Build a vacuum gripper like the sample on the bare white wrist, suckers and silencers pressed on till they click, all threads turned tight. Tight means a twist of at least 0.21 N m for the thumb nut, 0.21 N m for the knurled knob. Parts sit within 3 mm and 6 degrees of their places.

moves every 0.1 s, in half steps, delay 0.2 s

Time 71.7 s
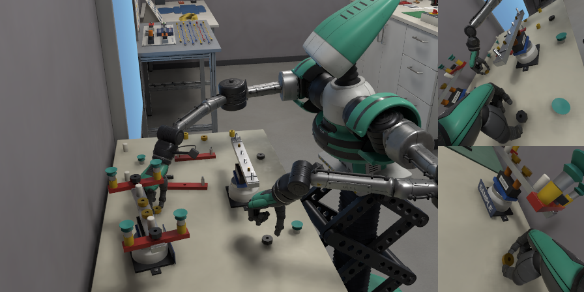C526 R451695537500600500444500417012t515528624i515565625m506544573r490540565l478539559e511640628 L530686498501600501571500430031t515485625i515422626m506457574r490460566l479461560e626634459

R502452500m500500497e498472504
R502424500m500500497r500500497e500460506
R502404500m500500497r500500497l500500498e500456502
R502390500500498500500e502452498
R504386500500496500500m500500497r500501497l500500498e504450496
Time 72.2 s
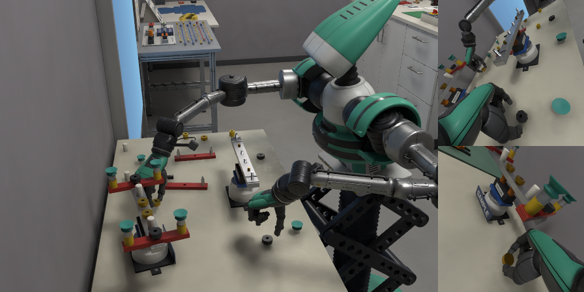C526 R451687537500600500444500417011t515529624i516565625m506544569r490540561l479540554e510635628 L530686498501600501571500430031t515485625i515422626m506457574r490460566l479461560e626634459

R508382503500494500500e506450494
R514384505500490500500m500500497l500501499e506452494
R524386508500484500500
R533394512500476500500m500501498r500501499l500501499
R541412517500468500500
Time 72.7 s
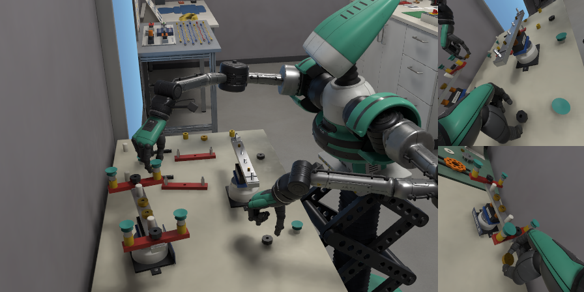C526 R453657537499600499448499415011t515529624i516565625m506544564r490541557l479540552e511623628 L530686498501600501571500430031t515485625i515422626m506457574r490460566l479461560e626634459

R549436519500462498500
R553460519500460498500t503517495r499502499l500501500
R553476519500460498500
R553490519500460498500e498504526
R555498520500458500500e498508528
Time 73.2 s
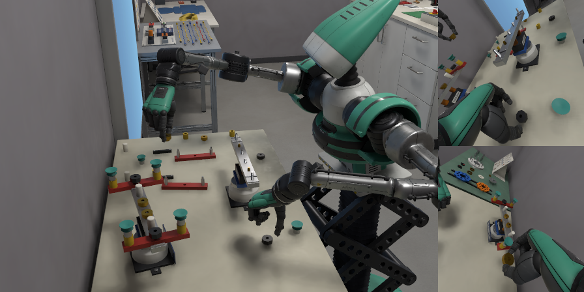C526 R464637542499600499474499403011t515529624i516565625m506545562r490542556l478541551e512617632 L530686498501600501571500430031t515485625i515422626m506457574r490460566l479461560e626635459

R555504520500458500500e498510526
R553508519502460498500
R553510519502460498500
R553514517500460498500
R553516517500460498500
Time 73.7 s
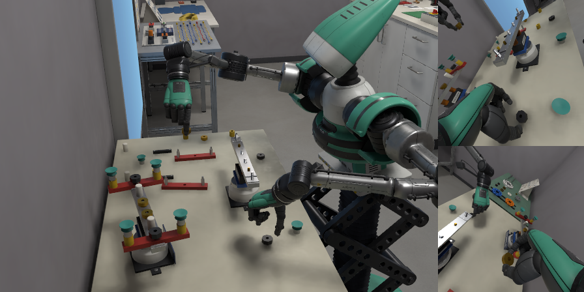C526 R477636548499600499510499401011t515529624i516565625m506545562r490543556l478542551e512619639 L530686499501600501571500430031t515485625i515422626m506457574r490460566l479461560e626634459

R555518520500460498500
R555518520500458500500
R553520519502460498500
R553520517502460498500e499514508
R555522518500460498500e499514510
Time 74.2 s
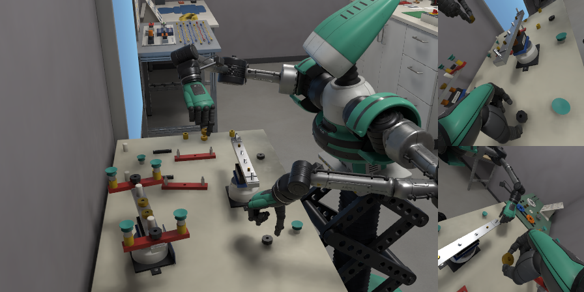C526 R491640553499600499545499411011t515529624i516565625m506545562r490543556l478542551e511624643 L530686499501600501571500430031t515485625i515422626m506457574r490460566l479461560e626634459

R555524520500460500500
R553526519500460500500
R553528519502460498500
R553528517502460498500
R549530517500462498500
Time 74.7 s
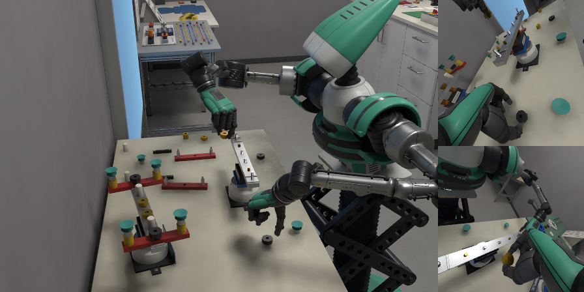C526 R505646559499600499574500433011t515529624i516565625m506545562r490543556l478542551e510629646 L530686499501600501571500430031t515485625i515422626m506457574r490460566l479461560e626634459

R543534515500468498500
R529536510500478500500e501514508
R516534505500488500500
R506520502
hold
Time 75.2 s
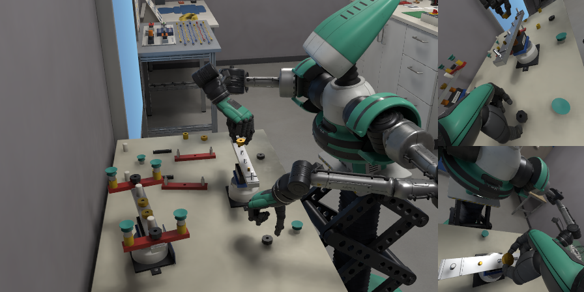C526 R516654564500600499591500458011t515529624i516565625m506545562r490543556l478542551e510635647 L530686498501600501571500430031t515485625i515422626m506457574r490460566l479461560e626634459

hold
hold
R500500500
R498504502500500498500
R498508502
R498510500
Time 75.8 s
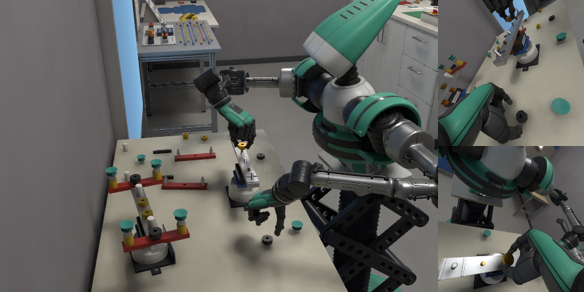C526 R517657564500600499591500459011t515529624i516565625m506545562r490543556l478542551e510636647 L530686498501600501571500430031t515485625i515422626m506457574r490460566l479461560e626634459

R500510500
R502508500
R500508500t504517495
R500508500
R500506500
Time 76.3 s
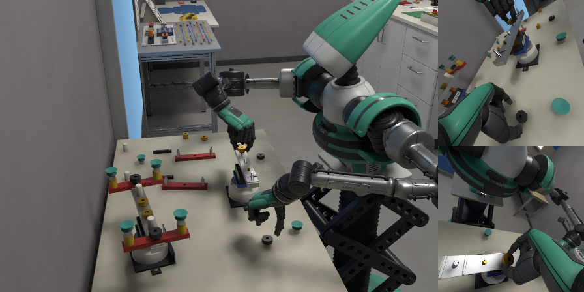C526 R516660564501600499591499460011t515529624i516565625m506545562r490543556l478542551e511637647 L530686498501600501571500430031t515485625i515422626m506457574r490460566l479461560e626634459

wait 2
Rt501509498i500492498
R500500502502500502500t500499500i500499500
Ri500501500
R500502500t501498500i501501500
R500500500t501498500i501501500
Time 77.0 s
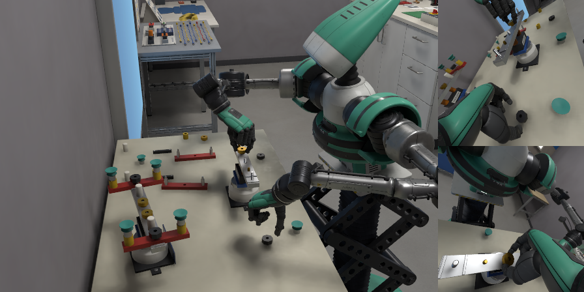C526 R516661564500600499591499459012t516529624i515566626m506545562r490543556l478542551e511638647 L530686498501600501571500430031t515485625i515422626m506457574r490460566l479461560e626634459

R500498504t500497500i500502500
R502498524t500494500i500506500m500499504r500498504l501498502
R501498540t499495500i499507499m500498507r500499503l500499503
R489500517t499496500m500498508r500498507l501498505
R473500480i499501500m500500506l500499503
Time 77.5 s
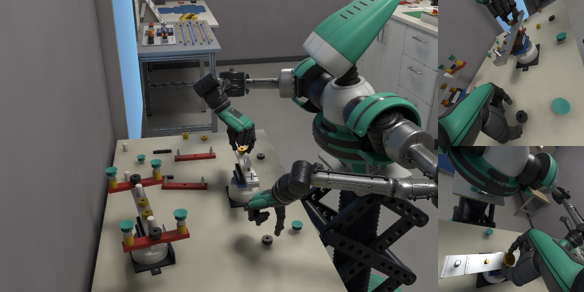C526 R516661566500600500591500459018t516524624i516570626m506545563r490542557l478542552e511638649 L530686498501600501571500430031t515485625i515422626m506457574r490460566l479461560e626634459

R456500467m500501505r500500504
R443500480i499496500r500500502l500500502e494488470
R448502523i500489499m500500502r500500502e501492508
R472500560i502486499e507500543
R522500560i503486499r500500502l501500502e512506555
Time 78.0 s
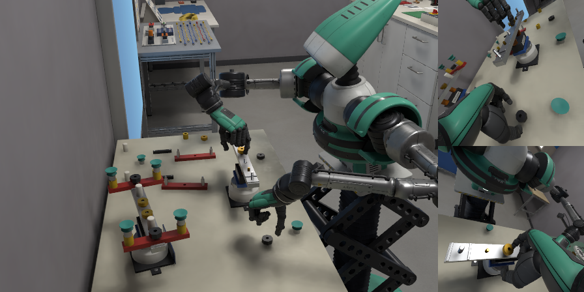C526 R509661564500600500592500460028t515521624i514583626m506544573r490541564l478540556e510637645 L530686498501600501571500430031t515485625i515422626m506457574r490460566l479461560e626634459

R566500528i501495500e511508543
R554496477i500502500e500500496
R512500445l500499501e489498457
R469500448i500504500e487494447
R444502472i498501500e492494463
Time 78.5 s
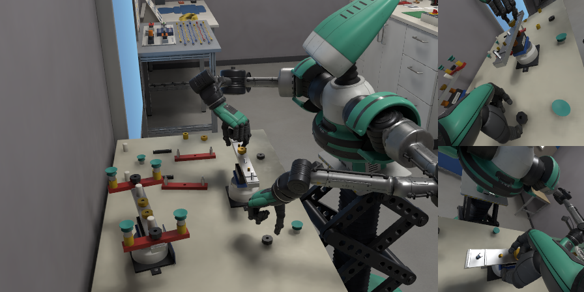C526 R513661571499600499591500459021t515520624i516570625m506543574r490541566l479540559e512638653 L530686499501600501571500430031t515485625i515422626m506457574r490460566l479461560e626634459

R445502520i499492500e502496504
R468502560i500486500e509502543
R522500560500500500500i503485500e512506555
R568500533i502490499
R553498481i500499500
